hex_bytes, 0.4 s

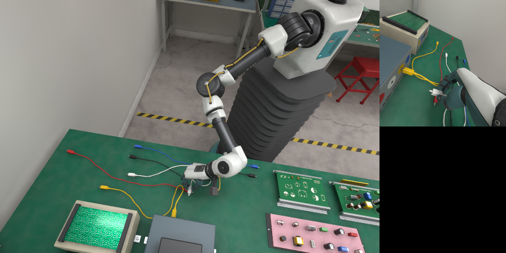R 65 789 307, -7 98 -17, -92 0 38, 7, tips 15 36 125, 24 58 126, 6 58 126, -10 43 56, -22 42 51. Base. Camera 870, 6 78 62, 100 -8 0

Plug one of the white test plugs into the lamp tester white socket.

8FC7DE8497DD7AB7D2FFF7FD7CE815803811805800800800800800800800800800800800800
